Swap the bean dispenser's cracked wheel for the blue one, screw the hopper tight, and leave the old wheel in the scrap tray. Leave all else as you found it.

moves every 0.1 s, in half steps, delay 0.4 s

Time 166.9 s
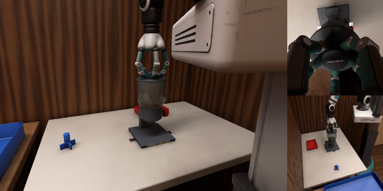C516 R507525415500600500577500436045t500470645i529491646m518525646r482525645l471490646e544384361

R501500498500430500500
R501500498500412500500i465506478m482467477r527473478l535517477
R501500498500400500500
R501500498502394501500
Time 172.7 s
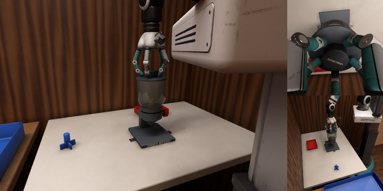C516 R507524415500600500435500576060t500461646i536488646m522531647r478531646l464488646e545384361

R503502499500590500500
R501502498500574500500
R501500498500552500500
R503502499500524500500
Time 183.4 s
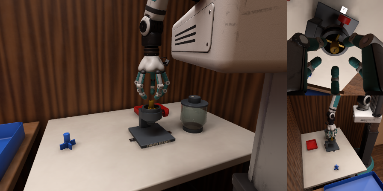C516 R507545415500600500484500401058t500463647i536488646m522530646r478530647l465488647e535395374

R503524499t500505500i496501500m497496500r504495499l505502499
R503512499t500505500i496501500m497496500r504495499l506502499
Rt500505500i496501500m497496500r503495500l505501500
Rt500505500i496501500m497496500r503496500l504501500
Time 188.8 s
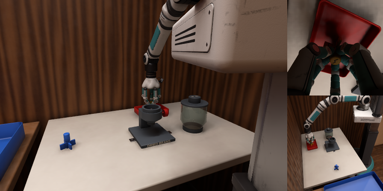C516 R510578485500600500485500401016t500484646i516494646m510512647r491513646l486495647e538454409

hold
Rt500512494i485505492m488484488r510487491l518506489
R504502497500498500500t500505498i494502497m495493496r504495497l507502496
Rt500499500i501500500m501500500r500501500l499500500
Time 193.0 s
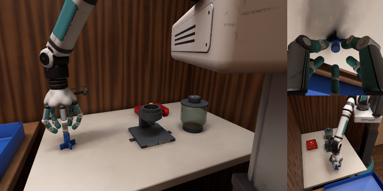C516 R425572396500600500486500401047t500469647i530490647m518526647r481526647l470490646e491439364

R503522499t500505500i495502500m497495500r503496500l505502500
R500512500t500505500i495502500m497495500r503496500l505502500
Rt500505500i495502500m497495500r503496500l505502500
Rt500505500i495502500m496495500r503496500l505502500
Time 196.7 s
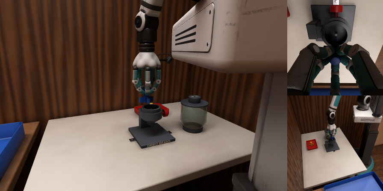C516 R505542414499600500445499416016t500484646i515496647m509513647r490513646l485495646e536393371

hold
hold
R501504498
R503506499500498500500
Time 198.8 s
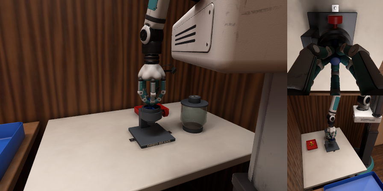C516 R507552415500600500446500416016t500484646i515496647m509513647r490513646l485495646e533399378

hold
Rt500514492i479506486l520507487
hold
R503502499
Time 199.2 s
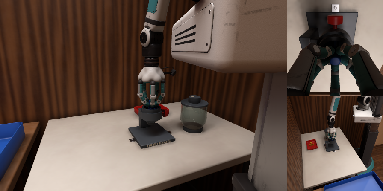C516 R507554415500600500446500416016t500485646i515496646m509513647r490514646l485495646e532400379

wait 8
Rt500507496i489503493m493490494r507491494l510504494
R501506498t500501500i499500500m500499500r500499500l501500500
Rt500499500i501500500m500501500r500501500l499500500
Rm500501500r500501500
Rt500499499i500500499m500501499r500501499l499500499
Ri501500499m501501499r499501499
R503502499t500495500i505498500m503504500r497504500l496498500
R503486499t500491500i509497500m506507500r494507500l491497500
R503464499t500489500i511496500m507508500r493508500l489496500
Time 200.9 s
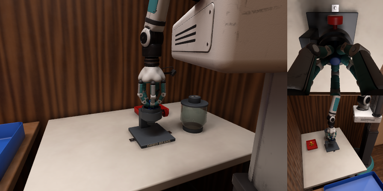C516 R507554415500600500446500416020t500482647i517495647m510515647r490515647l483495647e532400379

R516454503t500489500i511496500m507509500r493509500l489496500
R537460511500504500500t500489500i511496500m507509500r493509500l489496500
R564468520500508500500t500489500i511496500m507509500r493510500l489496500
R584474527500510500500t500489500i511496500m507509500r493510500l489496500
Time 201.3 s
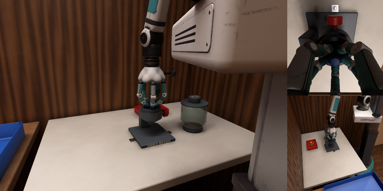C516 R507552415500600500446500416032t500476646i522493646m514519647r486520646l477493646e533398377

R596480531500510500500t500490500i510497500m506509500r494509500l490497500
R600484533500512500500r496505500
R602490533501512498500
R602496533501512498500
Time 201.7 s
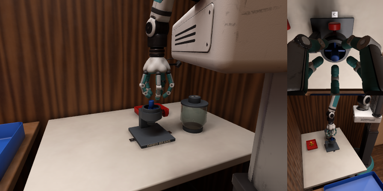C516 R517544418500600500443500418059t500462646i535489646m522530647r478530646l464488646e543392375

R598502532498510499500
R593508529500510500500
R571516523501508498500
R547522514
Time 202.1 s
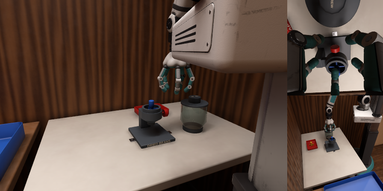C516 R538541425499600500436500423075t500454646i543486646m527537647r473537646l457486646e554390377

R523518507501502498500
R508508502
hold
hold
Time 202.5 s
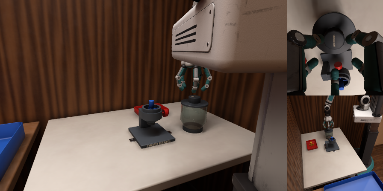C516 R555543431499600500431499427076t500454646i543486646m527537647r473537646l456486646e562393381

hold
hold
hold
R500502500
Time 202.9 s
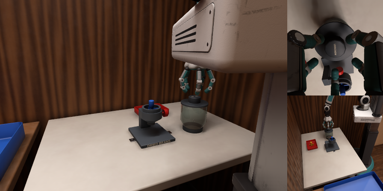C516 R557544431500600500431500428076t500454646i543486646m527537647r473537646l456486646e562393382

hold
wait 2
R501516498t500502500i498501500m498497499r502498500l502501500
R501532498t500505500i496501500m497495499r503497500l504501500
R501542498m497496500r503497500
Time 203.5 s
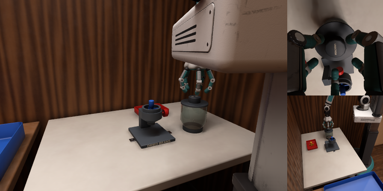C516 R557544431500600500431500428076t500454646i543486646m527537647r473537646l456486646e562393382

R501542498t500504500i496501500m498497500r503497500l504501500
R502534496t500504500i496501500m498497500r502497500l504501500
R501524498t500504500i496501500m498496500r502496500l504501500
R501512498t500504500i496501500m498497500r502497500l504501500
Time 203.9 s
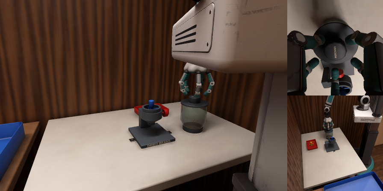C516 R556550431500600500431500428068t500458646i540487646m524534646r475534646l459487646e562397386

Rt500504500i496501500m498497500r502497500l504501500
Rt500504500i496501500m497497500r502497500l504501500
Rt500504500i496501500m497497500r502497500l504502500
Rt500504500i496502500m497497500r502497500l504502500
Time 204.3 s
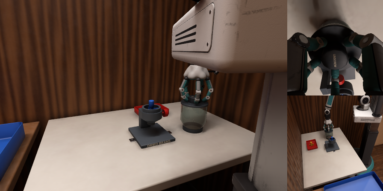C516 R557555431500600500431500428059t500463646i536488646m522530646r478531646l463488646e561400390

Rt500504500i496502500m498497500r502497500l504502500
R501502498500498500500t500499500i496502500m498496500r502497500l499500500
Rt500505498i494502498m496494498r504495498l506502498
Rt500516493i480506490m487482490r513483490l521507490
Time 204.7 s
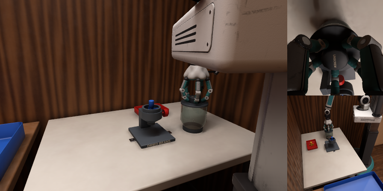C516 R557555431500600500431500428050t500467647i531490646m519527646r480527646l468490646e561400389

R500502500t500526487i468510480m480472480r521473481l534511480
Rt500528485i465511477m478469476r522470477l536512477
hold
R501496498m478470477r521470478
R501482498500498500500l535510478
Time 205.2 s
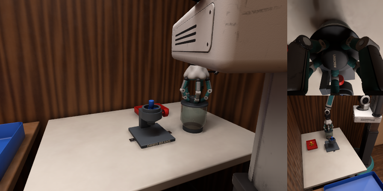C516 R557555431500600500432500427047t500469646i529490646m518525646r481526646l470490646e561400390

R501462498500494500500
R497436496500486500500
R491416496500476500500
R482406491500466500500
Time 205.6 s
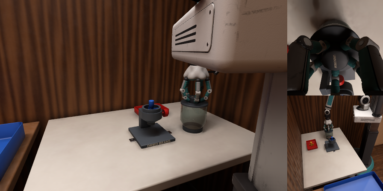C516 R556555431500600500432500427045t500470646i529491645m518525646r482526645l470491645e561399389

R474404490500460500500
R460408485500458500500
R451416483500456500500
R438426477499454502500
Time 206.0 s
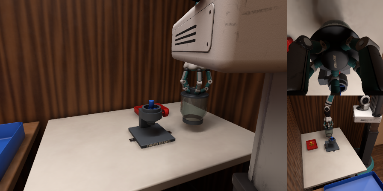C516 R555540431500600500442500419045t500470646i529491645m518525646r482526645l470491645e562389376

R428436474497452501500
R420448472498452499500
R414458472500452500500
R409472467499456502500
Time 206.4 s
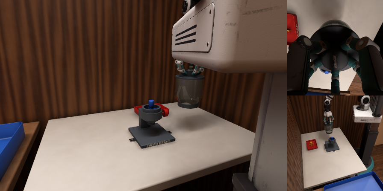C516 R546521428500600501470501404045t500470646i529490645m518525646r482526645l470491645e560381361

R407484468499458502500m477471476r520470478
R410500470499464502500
R420514472499470502500
R443530479499480502500
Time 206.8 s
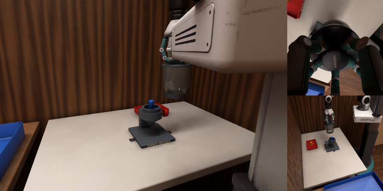C516 R528510422501600500506500400045t500470646i529490645m518525646r482526645l470491645e556378353

R468538489501488503500
R489542495
R498540499500498500500
R502524501
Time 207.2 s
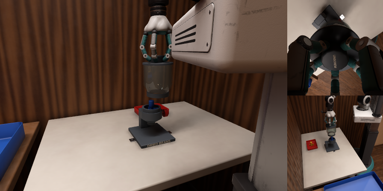C516 R510511415500600500530500405045t500470646i529491645m518525646r482525645l470490645e550380354

R503508499
hold
hold
hold
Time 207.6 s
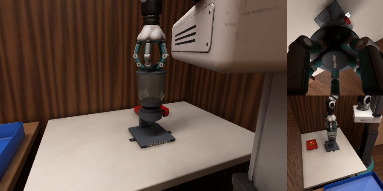C516 R507519415500600500534500406045t500470646i529491645m518525645r482525645l470490645e546382358

hold
R502506501500512500500
R502510501500524500500
R502510501500536500500
R501508498500544500500
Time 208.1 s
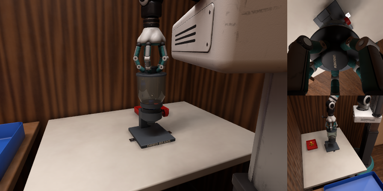C516 R507520415500600500534500406045t500470646i529491645m518525645r482525645l470490645e546382358

R501506498500546500500
R503502499502546501500
R503500499502548501500
R504502497499548502500
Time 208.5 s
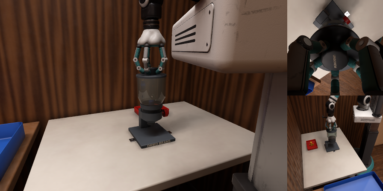C516 R507521415500600500515500401045t500470646i529491645m518525645r482525645l470490645e545383360

R501502498499546502500
R501502498500546500500
R501502498500546500500
R503504499500546500500
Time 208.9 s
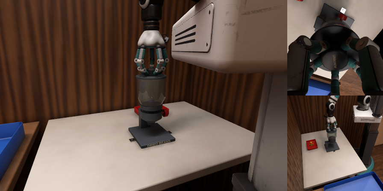C516 R507522415500600500480500402045t500470646i529491645m518525645r482525645l470490645e545383360

R503504499500546500500
R500502500500550500500
R500504500500562500500
R500504500500574500500m477471477r519469478l535509478
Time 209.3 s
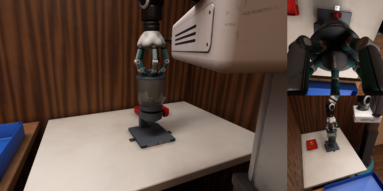C516 R507523415500600500448500415045t500470646i529491645m518525646r482525645l470490645e545383360

R500504500499588502500
R500504500499600502500
R502504501500604500500
R502504501500604500500
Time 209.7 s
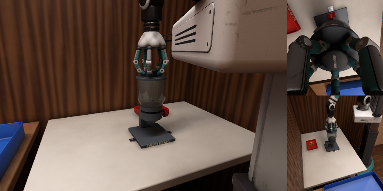C516 R507523415500600500418500443045t500470646i529490645m518525645r482525645l470491645e545383360

R502504501499604502500
R502504501499606502500
R502504501500606500500
R502504501500608500500
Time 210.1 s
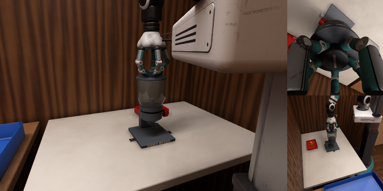C516 R507523414500600500401500512045t500470646i529491645m518525646r482525645l470490645e545384360

R502504501500610500500
R503504499499610502500
R503504499500610500500
R503504499500610500500
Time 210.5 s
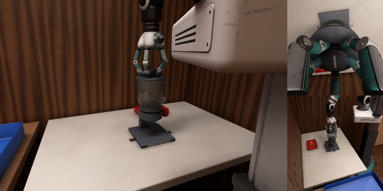C516 R507523415500600500437500578045t500469646i529491645m518525645r481525645l470490645e544384361

R503504499500610500500
R503504499502610501500
R503504499500610500500
R503504499500610500500
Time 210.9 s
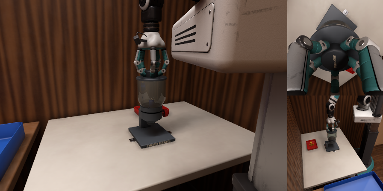C516 R507524415500600500513500599045t500470646i528491645m517525645r481525645l470490645e544384361

R503504499500610500500
R501504498500610500500
R501504498500608500500
R501504498500602500500
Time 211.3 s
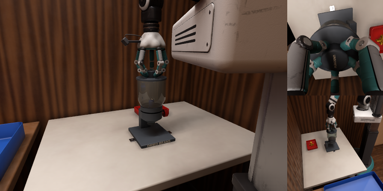C516 R507524415500600499580500560045t500470646i528491645m517525645r481525645l470490645e544384361

R501504498500594500500
R501504498500578500500
R501504498501558498500
R501504498501534498500
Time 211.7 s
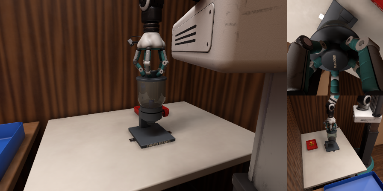C516 R507524415500600500599500484045t500470646i528491645m517525645r481525645l470490645e544384361

R501502498500514500500
hold
hold
R501500498
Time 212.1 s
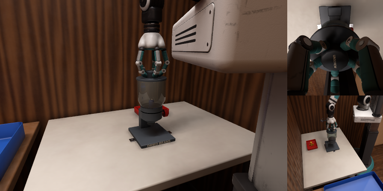C516 R507524415500600500578500438045t500470646i528491645m517525646r481525645l470490645e544384361

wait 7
Rt500522489i472508484m482475483r517475484l529509484
R501504498t500509496i488503495m492490495r507490495l512504495
Rt500499500i500500501m500500501r500500501l500500501
Ri501500500m500501500r499500500l500499500
R501506498500498500500l500499500
R501506498500494500500t500500499i500500499m500500499r500500499l500500499
R501504498500476500500t500498500i501499500m501501500r499501500l498500500
R501504498500452500500t500496500i503498500m502503500r498503500l496499500
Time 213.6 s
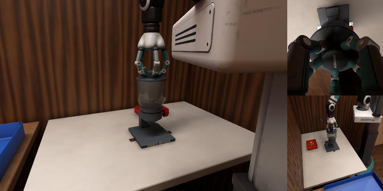C516 R507524415500600500576500435049t500467646i531490646m519526647r480527646l469490646e544384361

R501502498500428500500t500496500r498503500
R503500499500410500500t500498500r499502500l499500500
R503500499500398500500i502500500m501501500
R503500499500392500500t500499500i502500500m501501500l499500500
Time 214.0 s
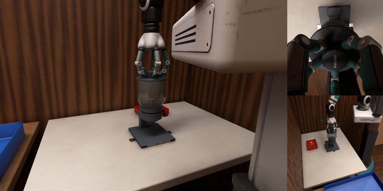C516 R507524415500600500587500450053t500466646i532490646m520528646r479528646l467489646e544384361

R501500498500392500500t500499501m502501501r500501501
R501500498500392500500i502499501
R503502499500390500500t500499501r499501501
R503502499499390502500l499500501
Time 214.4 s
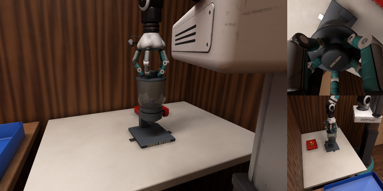C516 R507524415500600500598500520057t500463646i535489646m521530646r478530646l465489646e544384361

R502502501499392502500
R502500501500392500500
R501500498500390500500
R501502498500390500500
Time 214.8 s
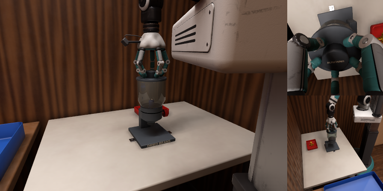C516 R507524414500600500554500584060t500462647i537488647m523531647r477531647l464488646e544384361

R503502499500392500500
R503502499500392500500
R501500498500390500500
R501502498502390501500
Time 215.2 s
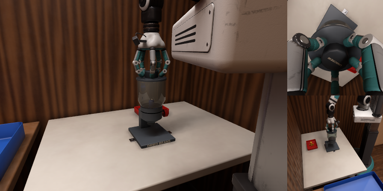C516 R507524415500600500477500597060t500462647i537488647m523531647r477531647l463488647e544384361

R502502501502392501500
R503502499500392500500
R503500499500390500500
R501500498500390500500
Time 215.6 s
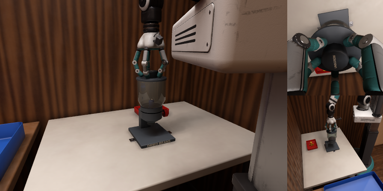C516 R507524415500600500414500551060t500462647i537488647m523531647r477531647l463488647e544384361

R501502498500392500500
R501502498500394500500
R503502499500398500500
R503500499500408500500
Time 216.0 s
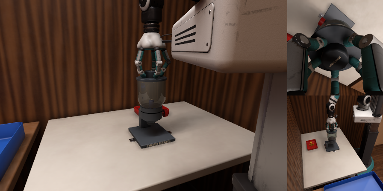C516 R507524415500600500404500474060t500462647i537488647m523531647r477531647l463488647e544384361

R502500501500426500500
R502502501502446501500
R503502499502472501500
R501502498500492500500
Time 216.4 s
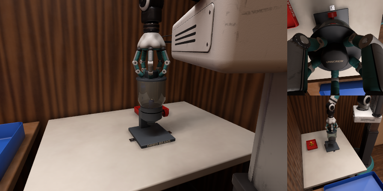C516 R507524414500600500446500416060t500462647i537488647m523531647r477531647l463488647e544384361

R501502498
hold
hold
hold
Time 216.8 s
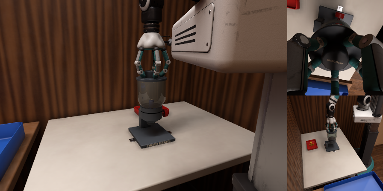C516 R507524415500600500469500405060t500462647i537488647m523531647r477531647l463488647e544384361

R503500499
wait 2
R503502499t500502500i499500500m499499500r501499500l502500500
Rt500505500i496501500m497496500r503496500l505501500
Rt500506500i495502500m496495500r504496500l506502500
Rt500506500i495502500m496495500r504496500l506502500
Rt500506500i495502500m496495500r504495500l506502500
R503502499500502500500t500500499i495502500m499499500r500499500l501500500
